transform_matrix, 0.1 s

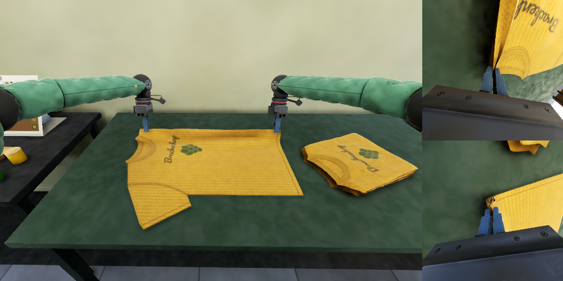R 925 -314 62, -31 0 -95, -95 1 31, 5. L 931 309 63, -31 0 -95, -95 0 31, 5. Base. Head 0 36. Camera 155 0 563, 81 0 -59, 0 -100 0
right matrix: -0.006 -0.951 -0.309 0.925 -1.000 0.005 0.005 -0.314 -0.003 0.309 -0.951 0.062; gripper: 0.005
left matrix: 0.000 -0.952 -0.305 0.931 -1.000 0.001 -0.003 0.309 0.003 0.305 -0.952 0.063; gripper: 0.005
base: 0.000 0.000 0.000
head: -0.001 0.620

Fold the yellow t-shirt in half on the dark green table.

right matrix: -0.006 -0.939 -0.343 0.938 -1.000 0.006 0.000 -0.313 0.002 0.343 -0.939 0.052; gripper: 0.003
left matrix: -0.008 -0.941 -0.340 0.945 -1.000 0.008 0.000 0.309 0.003 0.340 -0.941 0.054; gripper: 0.003
